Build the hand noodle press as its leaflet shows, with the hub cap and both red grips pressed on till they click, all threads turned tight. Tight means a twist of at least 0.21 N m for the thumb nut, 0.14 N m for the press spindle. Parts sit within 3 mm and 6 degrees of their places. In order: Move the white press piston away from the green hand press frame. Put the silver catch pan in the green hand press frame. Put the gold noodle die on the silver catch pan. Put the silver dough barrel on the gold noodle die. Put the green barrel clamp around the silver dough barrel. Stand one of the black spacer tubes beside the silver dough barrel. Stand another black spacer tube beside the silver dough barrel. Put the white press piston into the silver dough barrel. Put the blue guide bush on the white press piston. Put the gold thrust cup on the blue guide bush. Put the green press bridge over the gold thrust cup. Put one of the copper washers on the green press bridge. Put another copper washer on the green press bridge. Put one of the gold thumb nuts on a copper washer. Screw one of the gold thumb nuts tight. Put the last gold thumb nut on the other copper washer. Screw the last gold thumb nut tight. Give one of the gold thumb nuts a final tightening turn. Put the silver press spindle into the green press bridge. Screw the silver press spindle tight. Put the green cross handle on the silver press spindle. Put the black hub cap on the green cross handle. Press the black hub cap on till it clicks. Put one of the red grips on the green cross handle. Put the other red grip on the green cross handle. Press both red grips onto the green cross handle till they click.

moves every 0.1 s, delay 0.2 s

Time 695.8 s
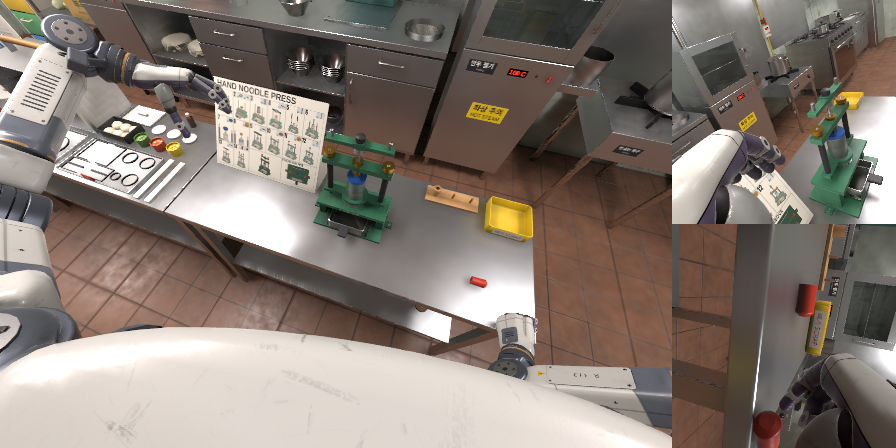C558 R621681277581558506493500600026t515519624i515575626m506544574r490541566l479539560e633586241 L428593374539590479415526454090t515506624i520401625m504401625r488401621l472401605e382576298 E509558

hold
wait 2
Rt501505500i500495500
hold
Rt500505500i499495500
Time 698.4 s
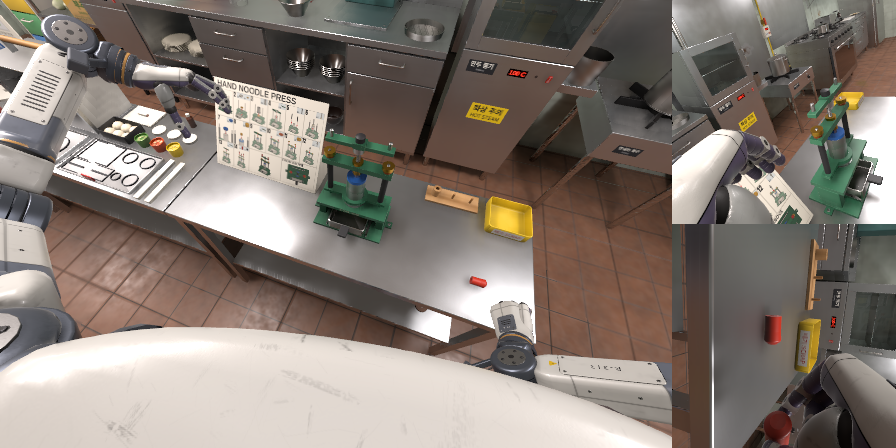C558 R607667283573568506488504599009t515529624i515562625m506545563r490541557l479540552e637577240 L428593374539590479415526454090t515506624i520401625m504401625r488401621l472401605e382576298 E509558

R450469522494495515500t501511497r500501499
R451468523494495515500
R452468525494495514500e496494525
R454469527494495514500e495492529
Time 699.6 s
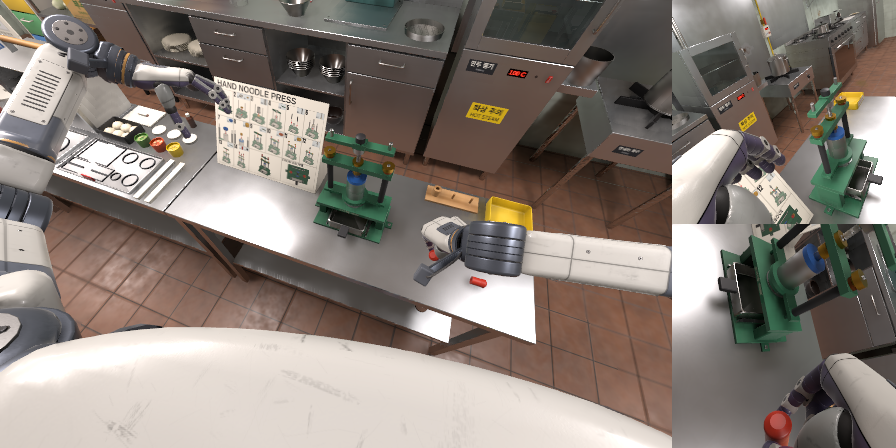C558 R556634313526597496465513593010t516529624i516562626m506545562r490543556l478541551e631569265 L428593374539590479415526454090t515506624i520401625m504401625r488401621l472401605e382576298 E509558

R460470536495495515500
R461471538495495515500t502515495i503484494
R462471539494495515500t501517495i503483494
R463471541494496514500e477492528
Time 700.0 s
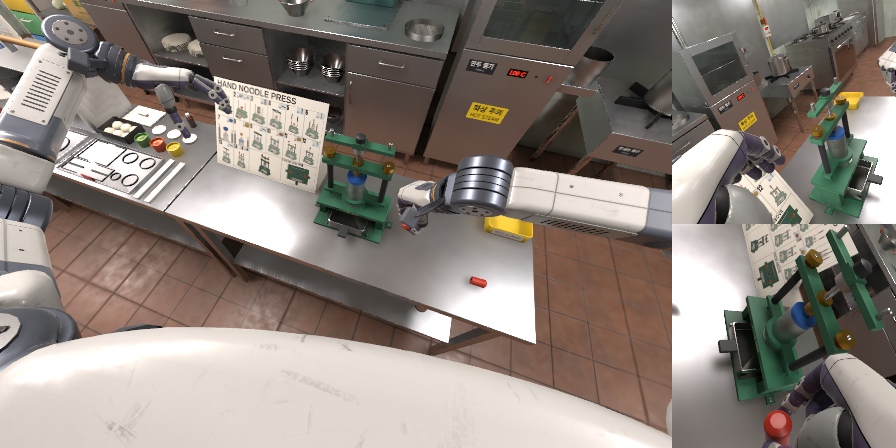C558 R538622328505599489455512589010t516529624i516562625m506545562r490543556l478541551e623564279 L428593374539590479415526454090t515506624i520401625m504401625r488401621l472401605e382576298 E509558

R465471542494496514500t501514496i502486496e477493526
R466472544495496514500t500511497i501489497e474496526
R467472545495495514500t500512497i501488497
R468473546495495514500t501512497
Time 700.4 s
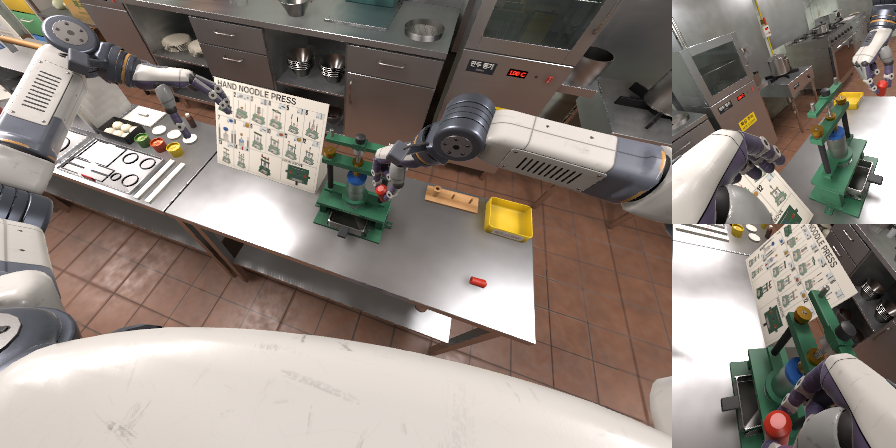C558 R523610344488597481448510585010t516529624i516563626m506545562r490543556l478541551e613562290 L428594374539590479415526454090t515506624i520401625m504401625r488401621l472401605e382577298 E509558

R469473547495496514500t501513497i502486496
R470474548495496514500
R470474548495496514500t502515495i503484494
R470475547495496513500t502516495i503483494
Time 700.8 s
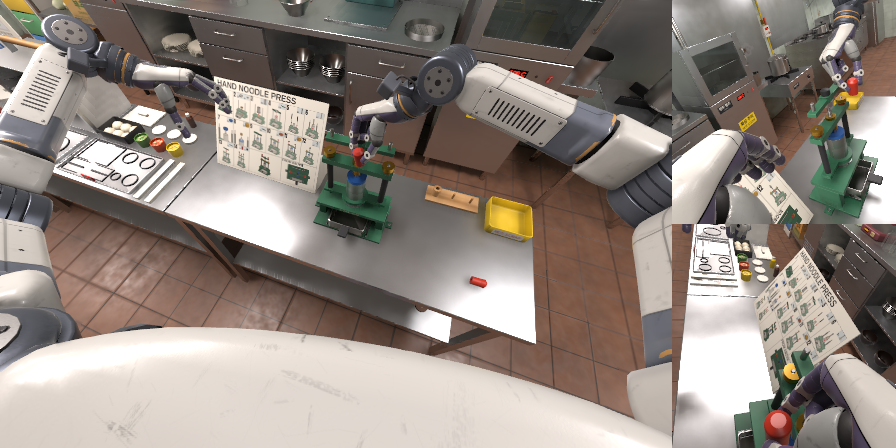C558 R511600361472592473442506581010t516529624i515563626m506545562r490543556l478541551e600563300 L428593374539590479415526454090t515506624i520401625m504401625r488401621l472401605e382576298 E509558

R472477544495497512500t501519494i503481493
R478485535497497510500t501521493i503480492
R487499521498499506500t502523492i504478491
R495508509
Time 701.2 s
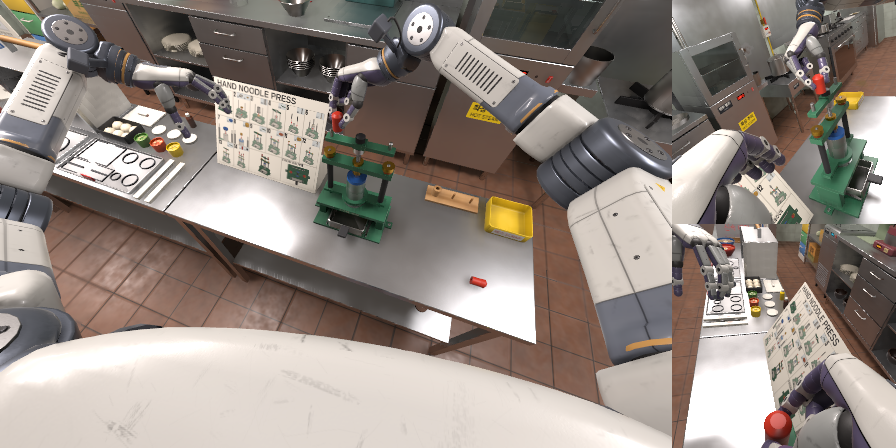C558 R500591377459585465437501577009t516529624i515562625m506545562r490543556l478541551e580563308 L428593374539590479415526454090t515506624i520401625m504401625r488401621l472401605e383576297 E509558

Rt502520493i503481493
Rt501513496i502488496
R501501500t501511497i502490497
R500501500
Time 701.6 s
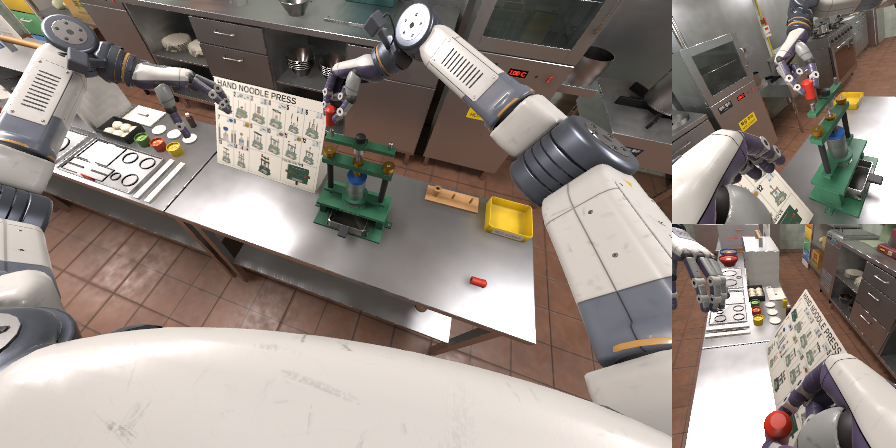C558 R498593380458583465436501577009t516529624i515562625m506545562r490543556l478541551e576564309 L428593374539590479415526454090t515506624i520401625m504401625r488401621l472401605e382576298 E509558

hold
Ri501489497
R501501500
R501503501
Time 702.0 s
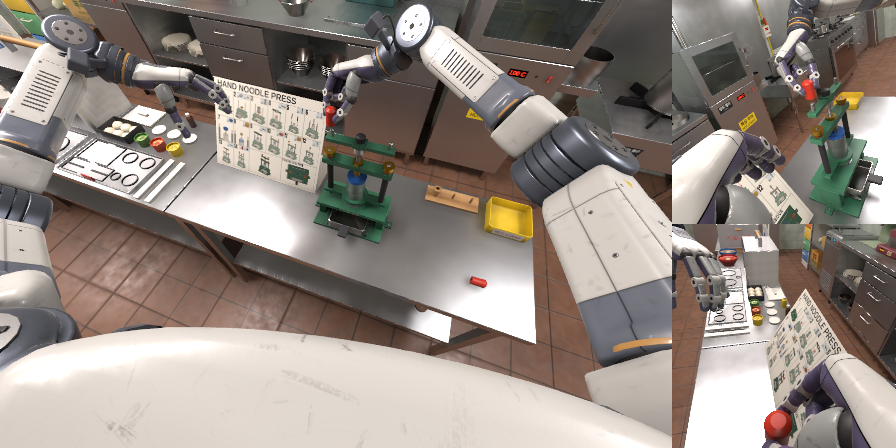C558 R498593380458584465437501577010t516529624i516563626m506545562r490543556l478541551e577565309 L428593374539590479415526454090t515506624i520401625m504401625r488401621l472401605e382576297 E509558

R500505501
R500506501501500499500
R500507501
R501507501
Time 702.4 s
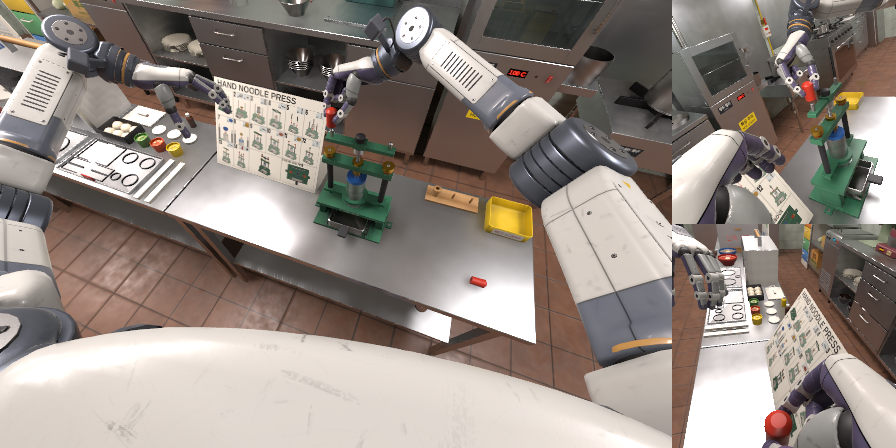C558 R499594380458584465437501577010t516529624i515563626m506545562r490543556l478541551e576565309 L428593374539590479415526454090t515506624i520401625m504401625r488401621l472401605e382576298 E509558

R500507500
R500506500
R500506500
R500506500e501499500
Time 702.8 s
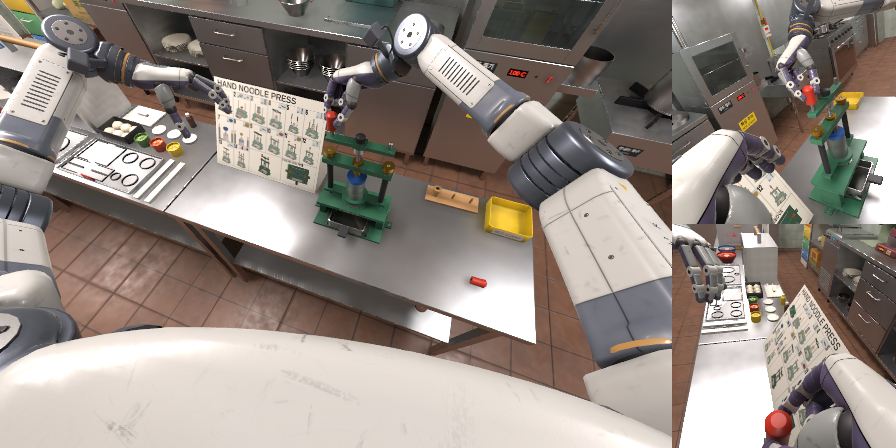C558 R499597380459584466437500577010t516529624i515563626m506545562r490543556l478541551e576567309 L428593374539590479415526454090t515506624i520401625m504401625r488401621l472401605e382576298 E509558

R499506500
R500506500
R500507500
R500507500
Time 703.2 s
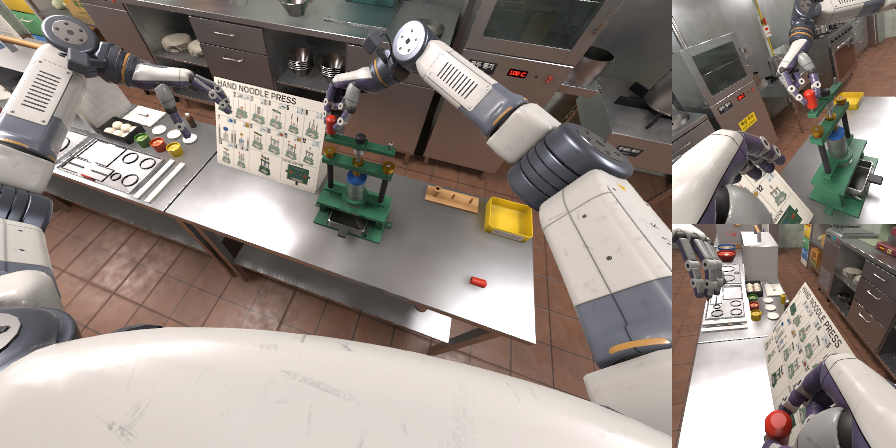C558 R499599380458584466437500577010t516529624i515563626m506545562r490543556l478541551e576567309 L428593374539590479415526454090t515506624i520401625m504401625r488401621l472401605e382577298 E509558

R500505501
R500504500
hold
hold
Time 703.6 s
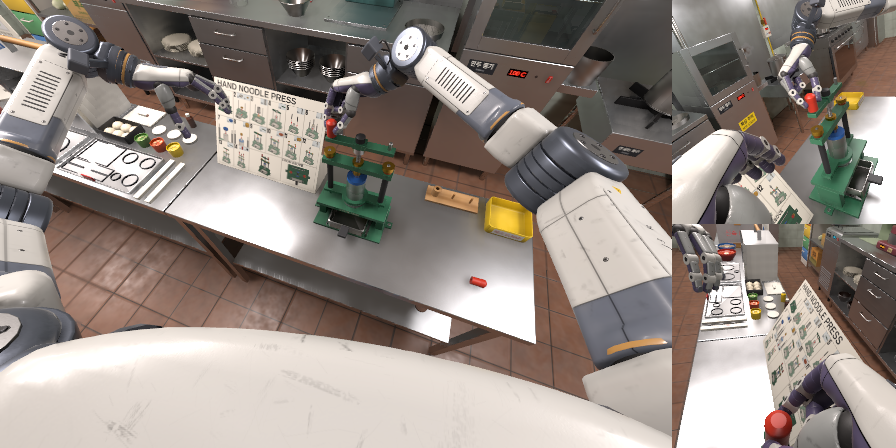C558 R499602380458584466437500577010t516529624i515563626m506545562r490543556l478541551e576568309 L428594374539590479415526454090t515506624i520401625m504401625r488401621l472401605e382576297 E509558

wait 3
Lt500501500i499499500m500508500r500502500
Lt500503500i498497500m500532491r500522498l501510503
Lt500505499i496495499m501550469r501550480l504538502
Lt500505499i496495499m502543454r502554456l507557480
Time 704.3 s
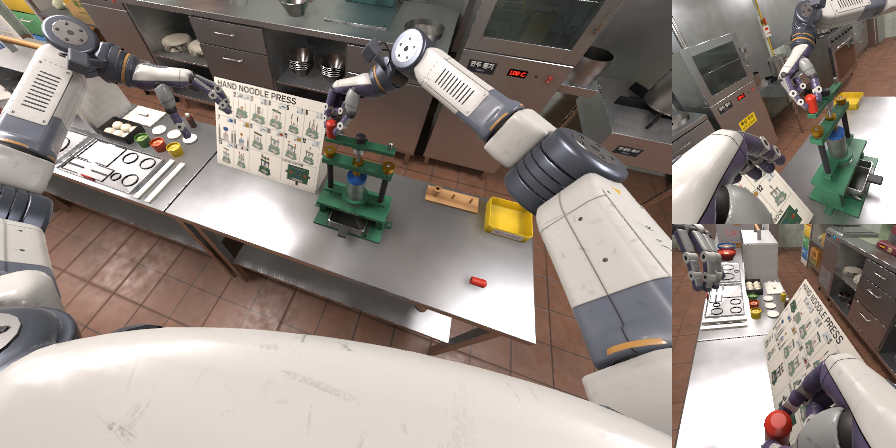C558 R499602380458584466437500577010t516529624i515563626m506545562r490543556l478541551e576568309 L428594374539590479415526454090t515506624i520400625m504402625r488401621l472401605e382577298 E509558

Rt500510498i502488497 Lm502521463r502534452l506546456
Lm501506480r501509469l503521457
Lr501501489l500501474
Lm500501497r500501496l500499494
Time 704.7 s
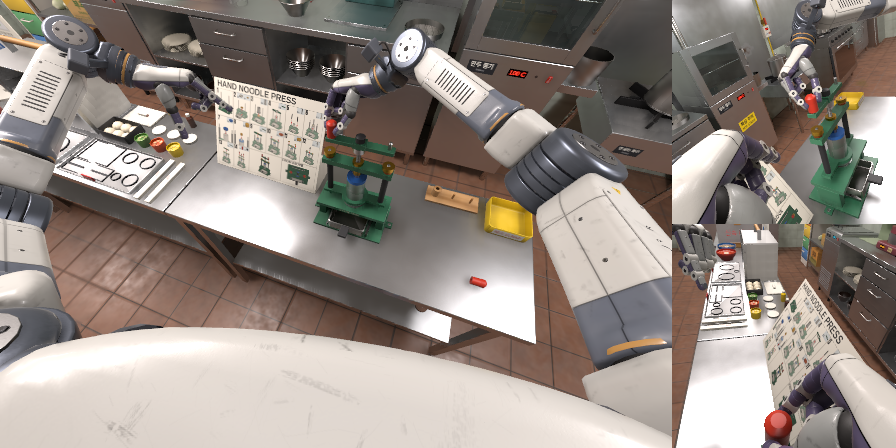C558 R499602380458584466437500577010t515529624i515562626m506545562r490543556l478541551e576568309 L428593374539590479415526454071t515512623i516396624m506455579r490461575l479463576e382576298 E509558

Lr500500498l501500498
Lr500499497l500500498
Ll500500498
hold
hold
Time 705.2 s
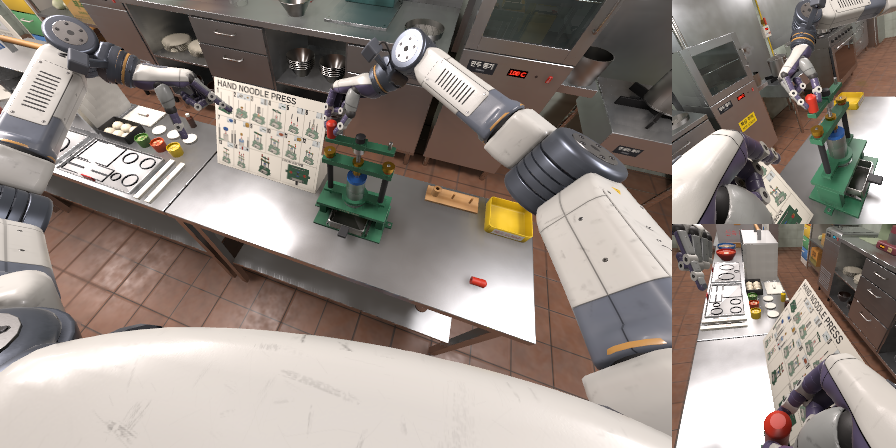C558 R499602380458584466437500577010t515529624i515562626m506545562r490543556l478541551e576568309 L428593374539590479415526454071t515512623i516396624m506457575r490460566l479461560e382576298 E509558

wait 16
Rt501509498i501492498
Rt500503499i500497499
Rt500499500i500501500
Rt500497500i500503500
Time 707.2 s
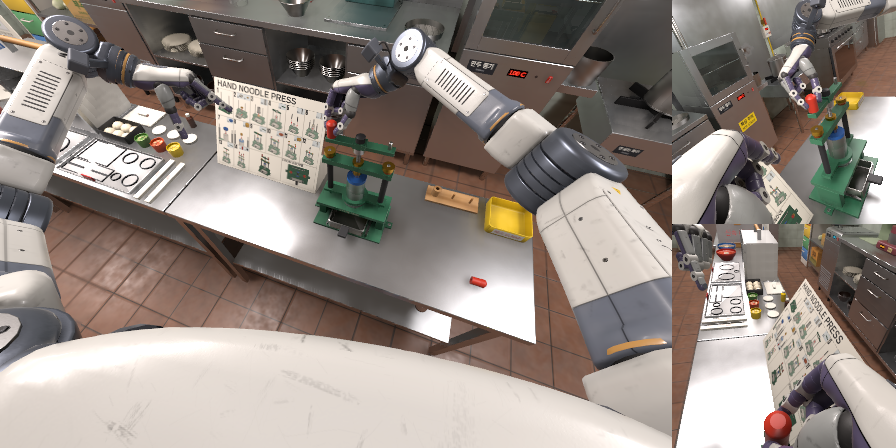C558 R499602380458584466437500577010t516529624i515563626m506545562r490543556l478541551e576568309 L428593374539590479415526454071t515512623i516396624m506457575r490460566l479461560e382576298 E509558

Rt500495500i500505500
Rt500490500i500511499m500499505r500500503l500500503
Rt500495500i500508500m500499504r500499504l500499503
Ri500504500m500499508r500498507l501498506
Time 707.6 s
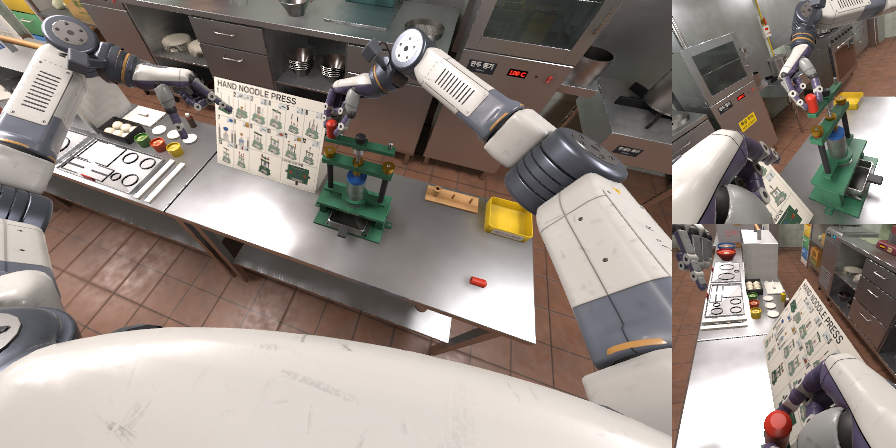C558 R499602380459584466437500577017t515524625i515567626m506545562r490543556l478541551e576568309 L428594374539590479415526454071t515512623i516396624m506457575r490460566l479461560e382577298 E509558

R500499500m500499507r500499504
R500494500m500500506r500501503l500500503
R501486500m500500503r500500502l500500502
R505472497500501500500m500500502r500500502
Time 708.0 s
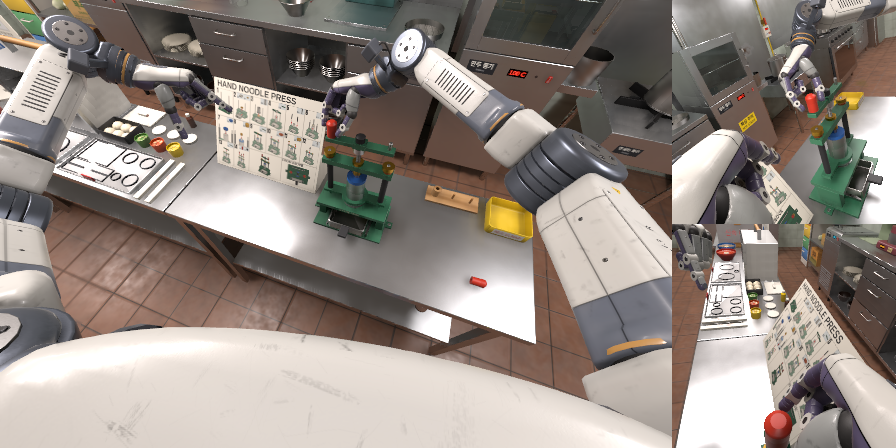C558 R499602380458584466437500577023t515520624i515573626m506543572r490541563l479539557e576568309 L428593374539590479415526454071t515512623i516396624m506457575r490460566l479461560e382576298 E509558

R512464493500503500500
R527466483500507500500r500499501l500500501
R542476474500511501500r500499501e562492477
R552484467500514501500r500499501
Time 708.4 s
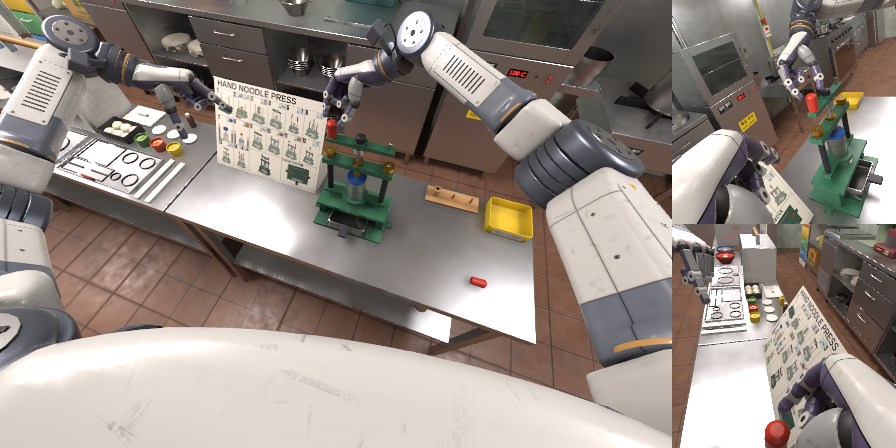C558 R501593379458584466438500578023t515520624i515573626m506543574r490541565l478539559e580565308 L428594374539589479415526454071t515512623i516396624m506457575r490460566l479461560e383576297 E509558

R554488466499514501500
R552490465499514501500
R551492466499514501500t500499500i500501500
R552495466499514501500e551494452
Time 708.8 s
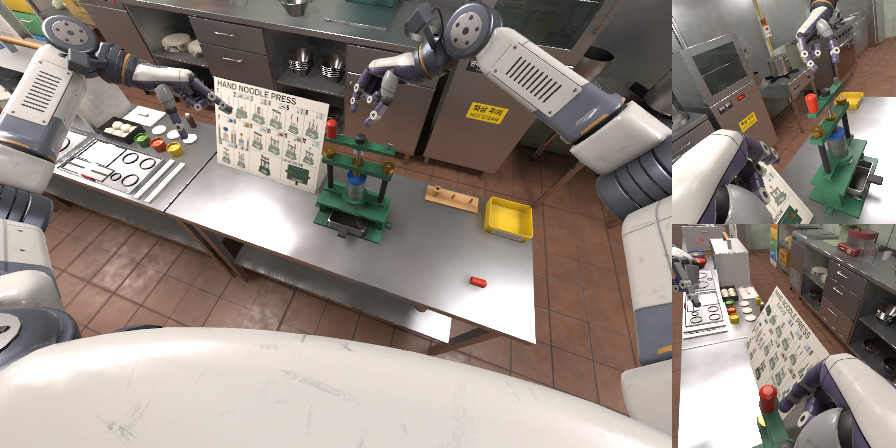C558 R519585367452584475453500589023t515520624i515573626m506543574r490540566l478540559e608562294 L428593374539590479415526454071t515512623i516396624m506457575r490460566l479461560e382577298 E509558

R553497466499514501500
R553498466500514500500
R552499466500514500500
R552500466499514500500
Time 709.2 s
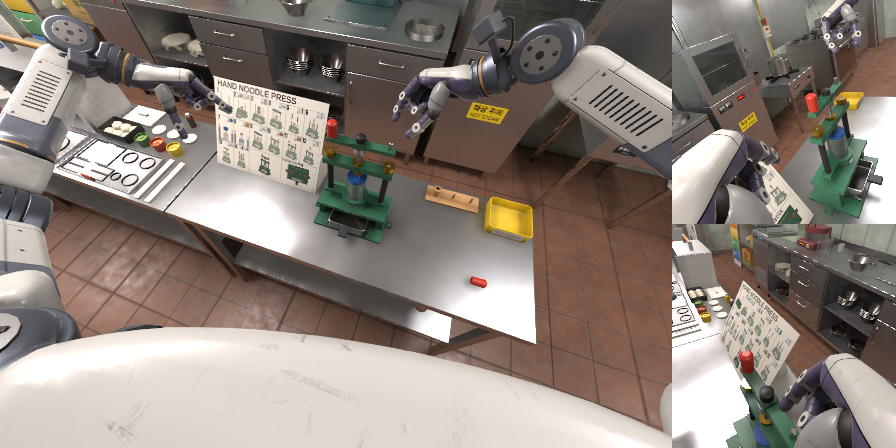C558 R539583354447583484471500596024t515520624i515574626m506543574r490540566l478540559e627560274 L428593374539589479415526454071t515512623i516396624m506457575r490460566l479461560e382576297 E509558

R552500466499514501500t500499500
R552503466500514501500
R552507466500514501500i500501500
R550516468499513500500
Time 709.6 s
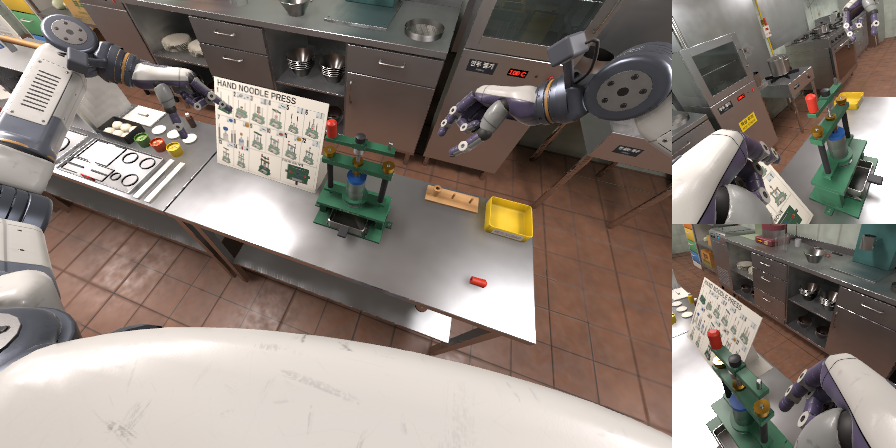C558 R556583344445583493488500599024t515520624i515574626m506543574r490540566l478540559e636559257 L428593374539590479415526454071t515512623i516396624m506457575r490460566l479461560e382576298 E509558

R546525470499512500500
R540536474499511500500
R535544477500510500500
R529551481500508500500
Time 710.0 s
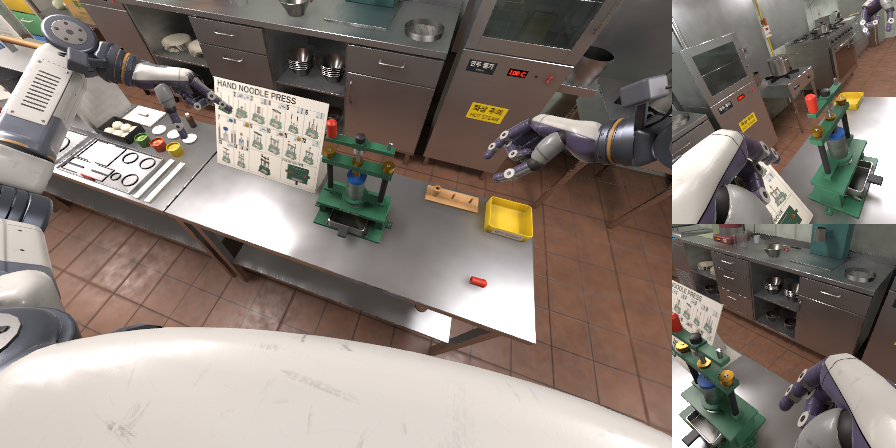C558 R575588332444583503505500600025t515519624i515575626m506543574r490540566l478540559e641556233 L428593374539590479415526454071t515512623i516396624m506457575r490460566l479461560e382576298 E509558

R523554484500506500500
R520557486499506501500
R520557487500506500500
R520557487500505500500
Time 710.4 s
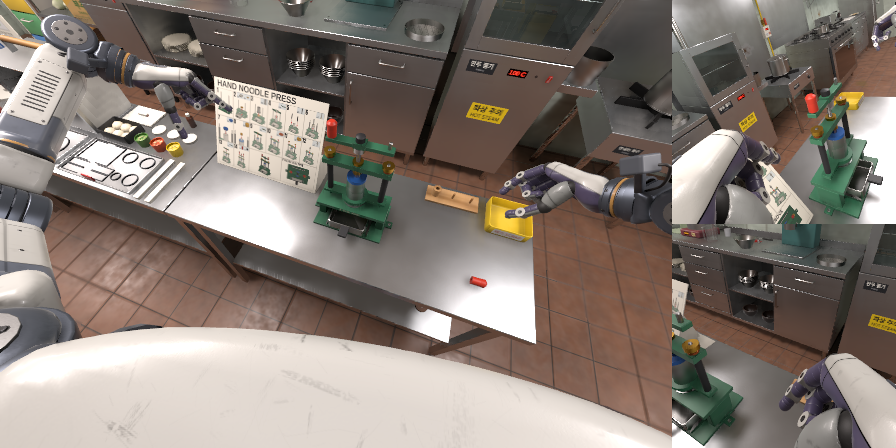C558 R588609323444582510517500598025t515519624i515575626m506543574r490540566l478540559e641554219 L428593374539590479415526454071t515512623i516396624m506457575r490460566l479461560e382576298 E509558

R519557487500505500500
R519558487500505500500
R519555488500506500500
R516545490500505500500
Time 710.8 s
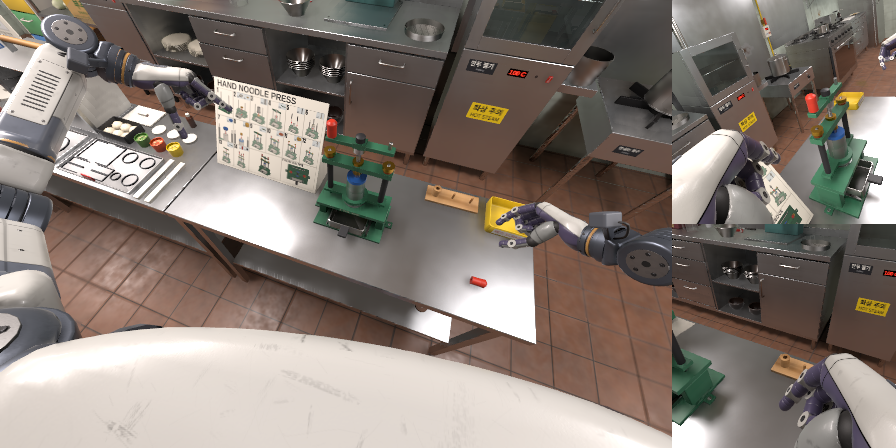C558 R595630319445582514524500597025t515519624i515575626m506543574r490540566l478540559e641556219 L428593374539590479415526454071t515512623i516396624m506457575r490460566l479461560e382576298 E509558

R512532493
R509524495500502500500
R508523495500503499500
R508524495 Le500500500
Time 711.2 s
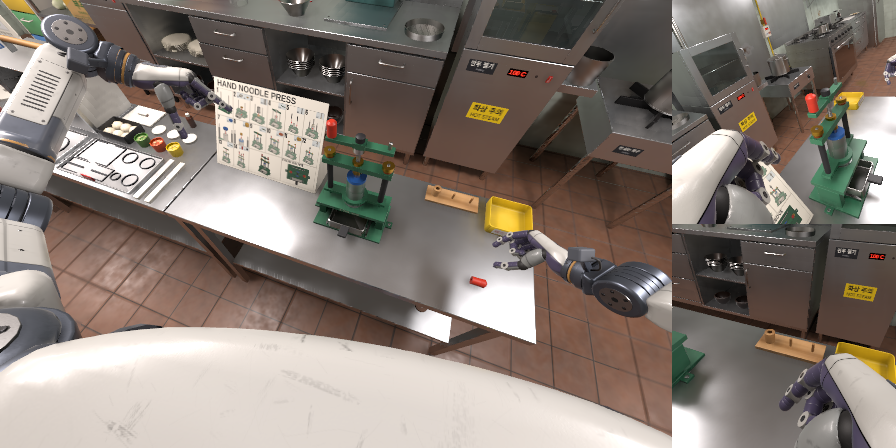C558 R600646315445582517529500596025t515519624i515575626m506543574r490540566l478540559e641559221 L428593374539590479415526454071t515512623i516396624m506457575r490460566l479461560e382576297 E509558

R509527494500503499500
R510530494500503500500
R510538491500504501500
R508528495
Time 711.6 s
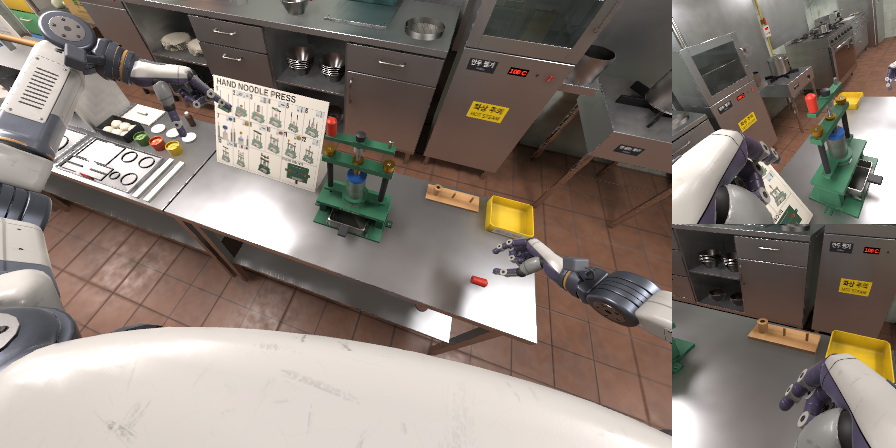C558 R603655313446582518532500595025t515519624i515575626m506543574r490540566l478540559e640566220 L428593374539590479415526454071t515512623i516396624m506457575r490460566l479461560e382576297 E509558

R505520497
R502511500500500499500
hold
R500501501
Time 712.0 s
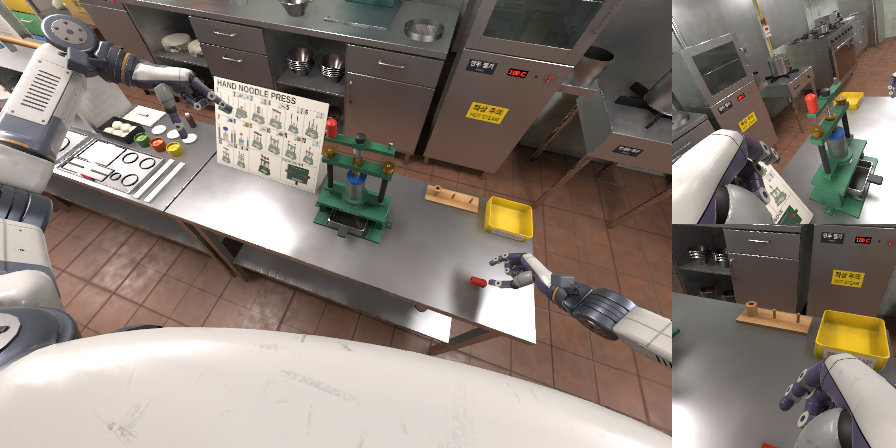C558 R606665312446582520534500594025t515519624i515575626m506543574r490540566l478540559e638573219 L428593374539590479415526454071t515512623i516396624m506457575r490460566l479461560e382576298 E509558

hold
hold
hold
hold
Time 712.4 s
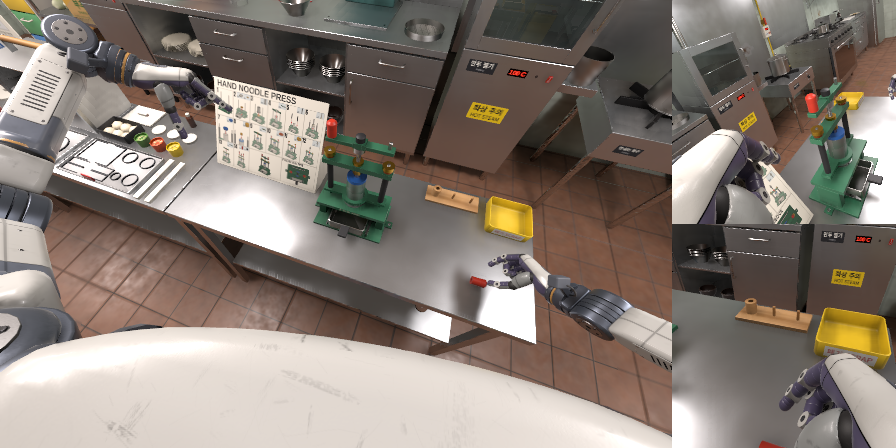C558 R606666312446582520534500594025t515519624i515575626m506543574r490540566l478540559e638573219 L428593374539590479415526454071t515512623i516396624m506457575r490460566l479461560e382576298 E509558

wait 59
R500505500
R499511499
R499521499
R499527499
R500530499500501500500
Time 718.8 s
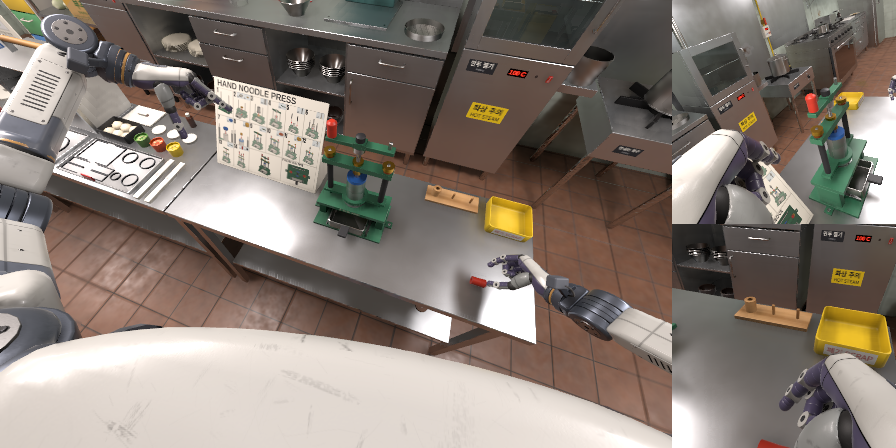C558 R605668312446582520534500594025t515519624i515575626m506543574r490540566l478540559e638576220 L428593374539590479415526454071t515512623i516396624m506457575r490460566l479461560e382576298 E509558

R499527500
R499523499
R500516500
R500509500
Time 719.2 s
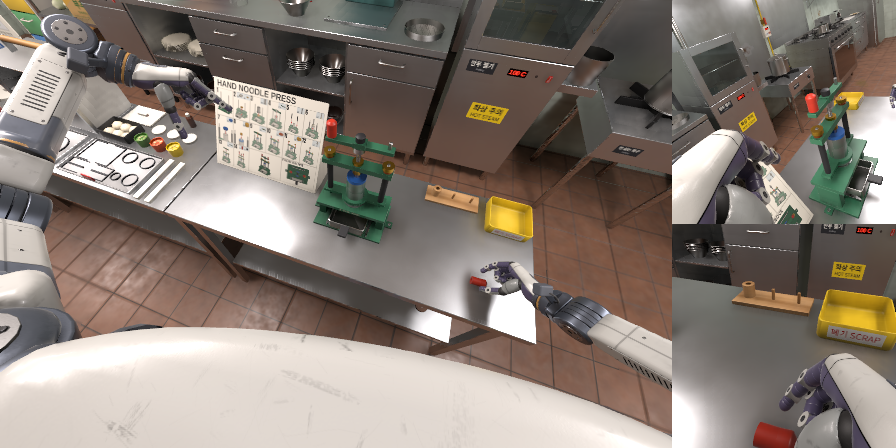C558 R605679311446582520535500594025t515519624i515575626m506543574r490540566l478540559e635585221 L428593374539590479415526454071t515512623i516396624m506457575r490460566l479461560e382576298 E509558

hold
hold
R500500500
hold
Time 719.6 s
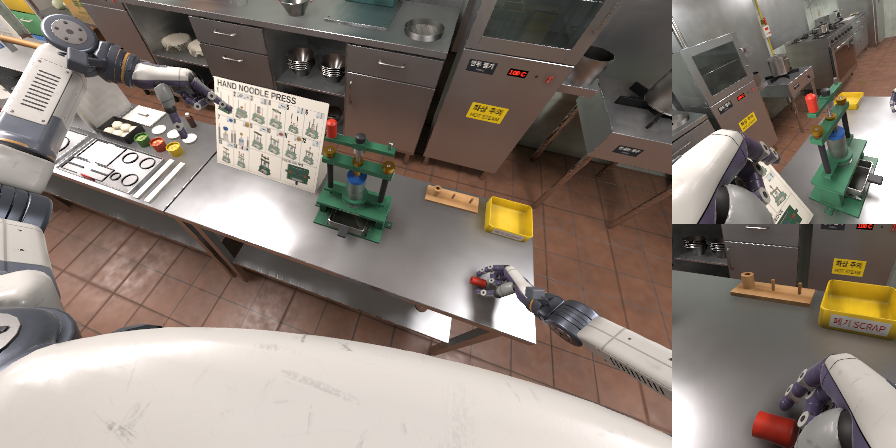C558 R605682311446582520535500594025t515519624i515575626m506543574r490540566l478540559e634586221 L428593374539590479415526454071t515512623i516396624m506457575r490460566l479461560e382576298 E509558

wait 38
Rt500506500i500494500
hold
Ri500493500
Rt500504500i500493500
Rt500504500i500493500
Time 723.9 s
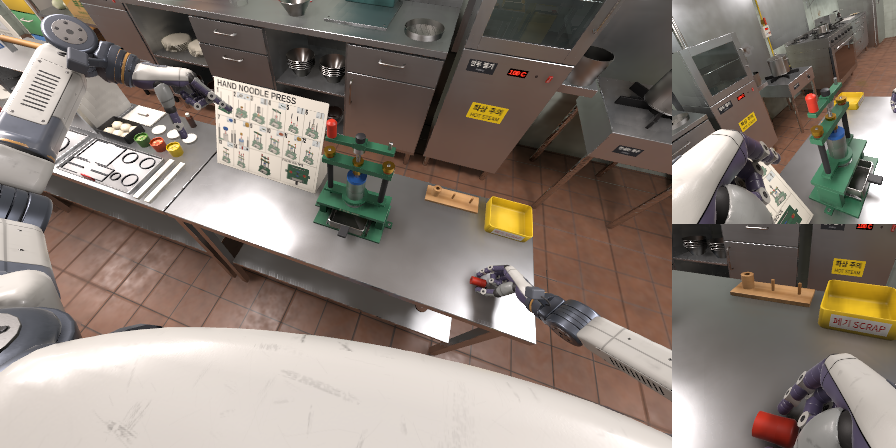C558 R605682311446582520535500594017t515524624i515569626m506543574r490540566l478540559e634586221 L428593374539590479415526454071t515512623i516396624m506457575r490460566l479461560e382576298 E509558

Rt500504500i500493500
Rt499505500i500493500
Rt500503499i501494498
Rt501512496i502487495m500500498r500500498l501500498
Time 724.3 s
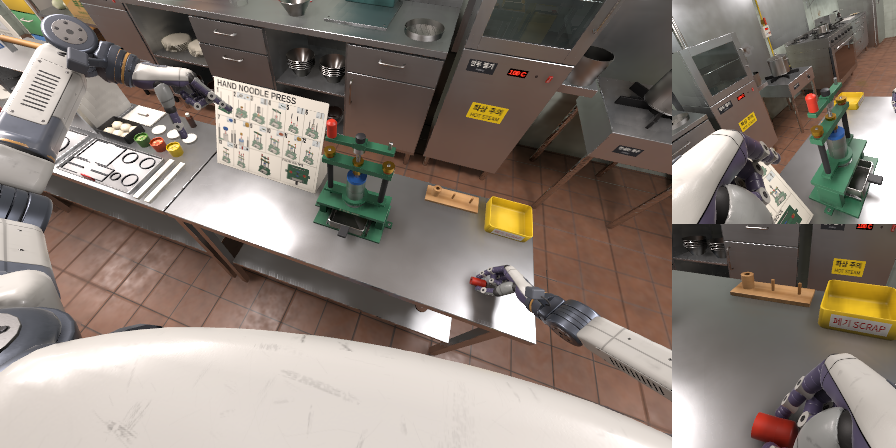C558 R605682311446582520535500594011t515527625i515563627m506543574r490540566l478540559e634586221 L428593374539590479415526454071t515512623i516396624m506457575r490460566l479461560e382576298 E509558

Rt502521493i503480492m500500497r500500497
Rt503525492i504479492m500500497l501500497
Rm500500497r500500497
R500497500i503479491m500500497r500500497l501500498 L503500500501500501500t500499501i499500500
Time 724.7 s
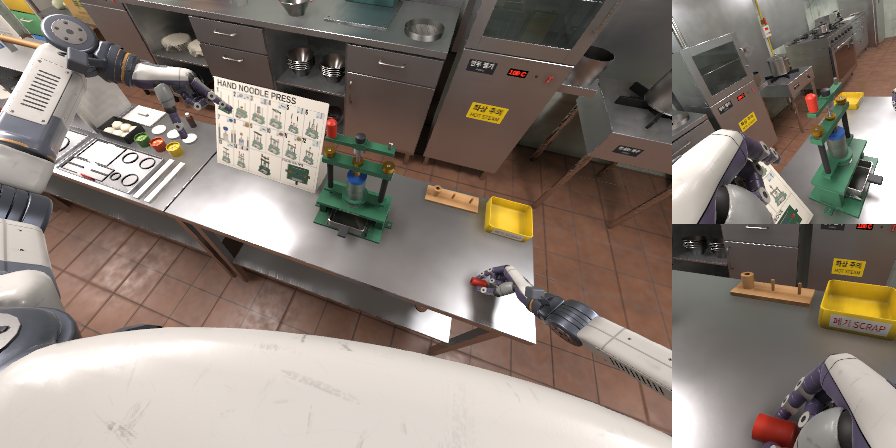C558 R605682311446582520535500594009t515528624i516560625m507544572r490540563l479540557e634586221 L428593374539590479415526454071t515512623i516396624m506457575r490460566l479461560e382576298 E509558

R500491500i501478491m500500497r500500497l500500498 L509500500503501502500
R500479501i502478491m500500497r500500497l500500498 L517499501505501503500t500496501i499502500
R497464502500499498500 L526499501508502505500
R494450505501498496500t505522492m500500497r500501497l500501498 L532499501510502507500t500495502i500502501
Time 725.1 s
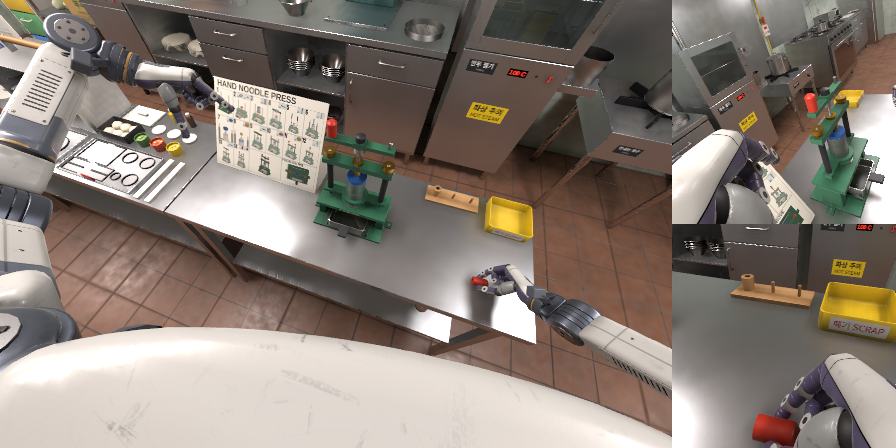C558 R605679311446582520535500594008t514529624i520560626m507544568r490540560l479540555e635584220 L431593374537591481414526455069t515511623i515397624m506457575r490460566l479461560e382577297 E509558

R490442507501496494500 L534499501510503507500t500490502i500508502m500500498r500500498l500499499
R488439508501496493500m500500497l500501498 L534498501510503507500t500496500i500505501m500500499r500500499
R487438510501496493500 L534499502511502507500
R486438509501496493500t505522493m500501498r499501499l500501499 L534500501511502507500i500502499m500500501r500500501
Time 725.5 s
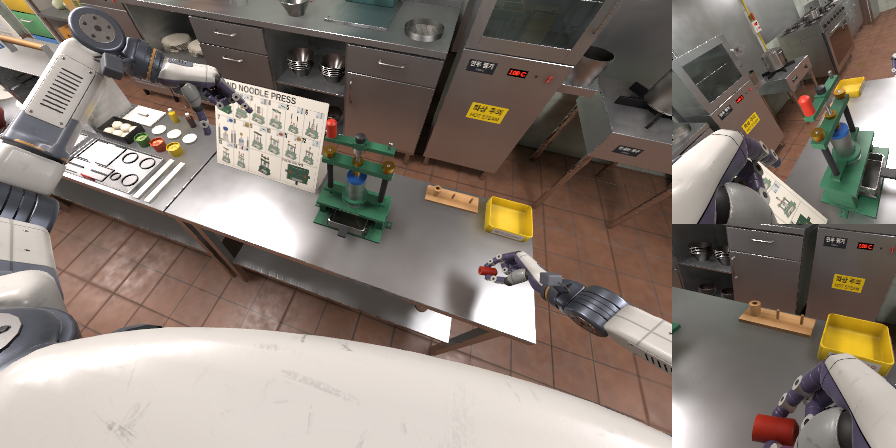C558 R603661313451585519532497595008t515529624i518561626m507544565r490541557l479541553e638575218 L441593375529595491411524461059t515504625i515403626m506457574r490460565l478461559e383577298 E509558

R487438510502495493500 L535499501511503507500l500500501
R487438509502495493500 L534498501511503507500t500499499i500504500
R487438509502496493500r500502499 L535499501511503507500t500496500i500503500
R487439509501496493500 L534499501510502507500t500495500i500505500e510498511
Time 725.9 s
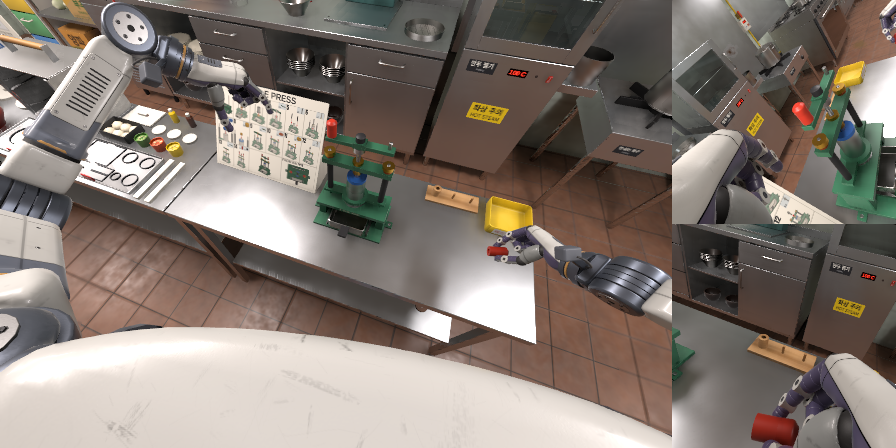C558 R598635317459589518526492596009t516529624i518561626m507545563r490541556l478542551e641556218 L456593376519598505407520468057t515503624i515406625m506457574r490460566l478461560e387579302 E509558

R487439509501496493500 L534500501510502507500t500495500
R486438510501496493500 L534499501511502507500t500495500i500505500
R486439510501496492500t505523492 L534500501511503507500t500495500i500504500
R484441512502495491500 L534499501511503507500t500495500i500505500
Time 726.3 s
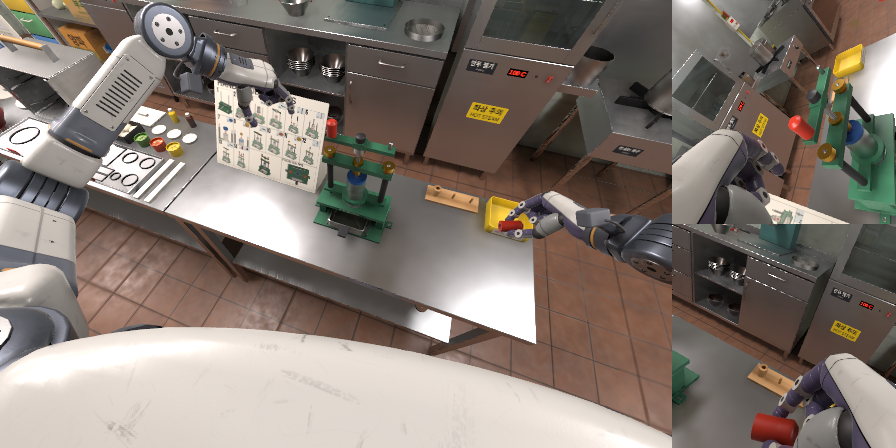C558 R594615320466592518521489597009t516529624i518561626m507545563r490543556l478542551e641548218 L467593377511598517405515472049t515498624i515411625m506457574r490460566l478461560e390578305 E509558

R481448514502494489500e499565524 L532500501510503507500t500495500i500504500
R477454516502493487500e493585546 L531500501510502506500t500496500i500505500
R471462520503491484500e485577568 L533500501510502506500t500496500i500504500
R468471523503490482500 L533501502510502507500t500496500i500505500
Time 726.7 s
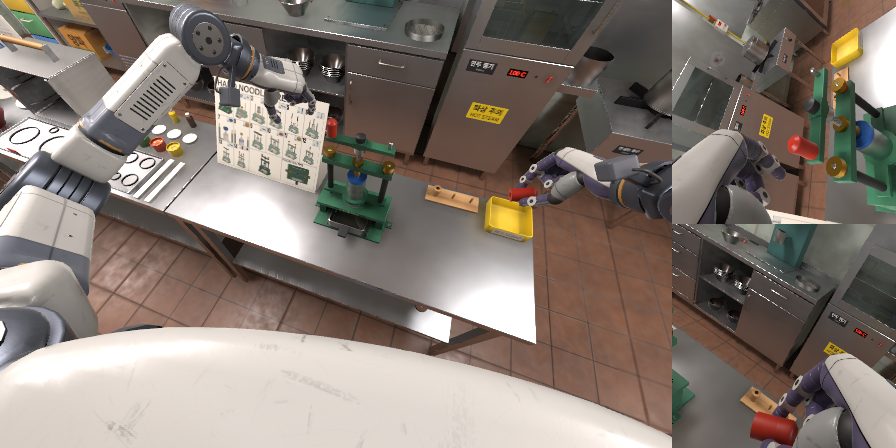C558 R586591326479596518511484598009t518529624i518561626m507545563r490543556l478542551e640566226 L480592378502595531403509478039t515491624i515418625m506457574r490460566l478461560e398579312 E509558

R464480525503490480500 L533502502510503507500t500496500i500504500
R464486524503490480500 L532505502510503507500t500496500i500504500
R465493523503490480500 L528512500509502506500t500496500
R466496522504490481500 L521518500507502504500t500496500
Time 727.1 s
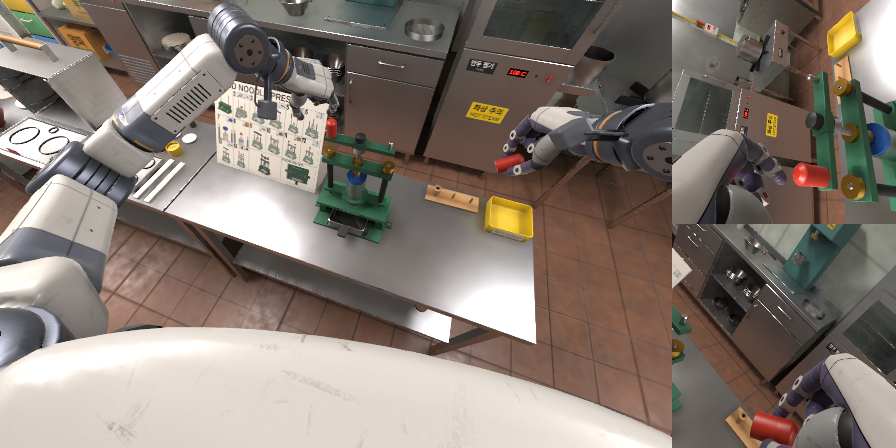C558 R575583334501598520494480598009t518529624i518561626m507545563r490543556l478542551e632581253 L493593379495590543402503482032t515487624i515423625m506457574r490460566l478461560e406579316 E509558

R466499522504490481500 L512522500504501502500t500499500i500502500
R465501523504489480500 L505519500t501494499i501508499m500500499r500500499l501500499
R466502523504490480500 L500511500t500499500i500501500m500499500r499500500l501500500
R466503522504490481500 Lt500499500i500498500m500500501r499500500
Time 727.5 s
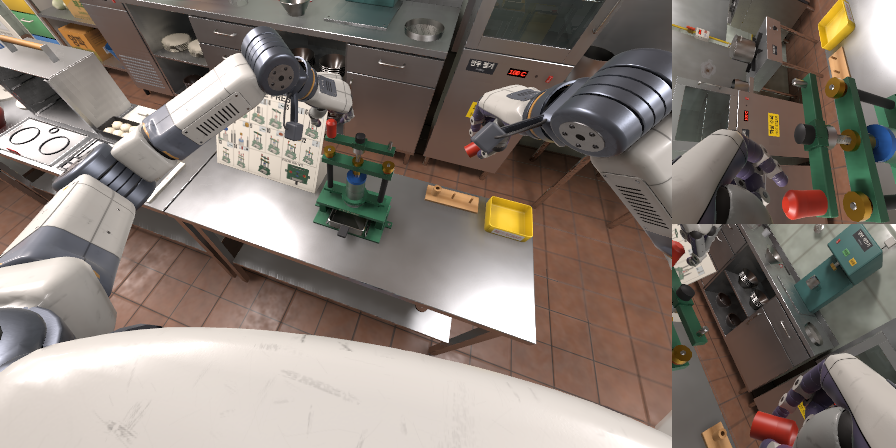C558 R563582343522594526475479595009t518529624i518561626m507545563r490543556l478542551e622582273 L498600379492587549401500483026t515483624i515426625m506457574r490460566l478461560e410582317 E509558

R467504522504490481500 Lm500500501r500500501
R467506522503489481500
R467508522503490481500
R466509522504490481500
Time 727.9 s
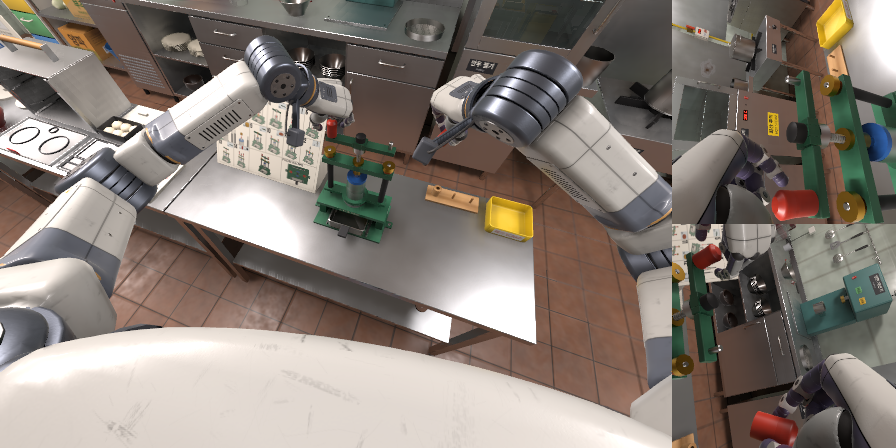C558 R551583352541584534458484589009t518529624i518561626m507545563r490543556l478542551e611580286 L498601379492587549401500483026t515482624i515425625m506457575r490460567l479461560e410583317 E509558

R466511522504490481500 Lr500500499
R467513521504489481500 L500500500
R470515520503490482500
R474516518503491484500e479495514
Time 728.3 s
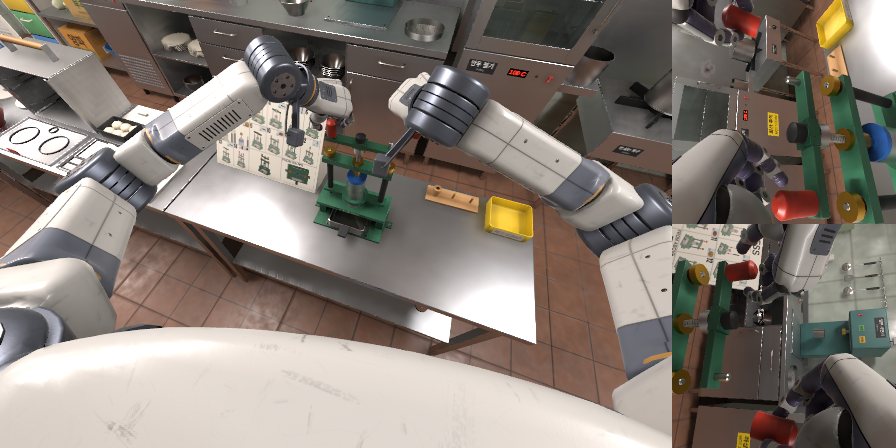C558 R539586361556570544444493583009t518529624i518561626m507545563r490543556l478542551e601578295 L498601379492587549401500483026t515482624i515424625m506457575r490460566l479461560e410583317 E509558

R482516512502494490500
R491516506502497495500
R497511501
R500505500
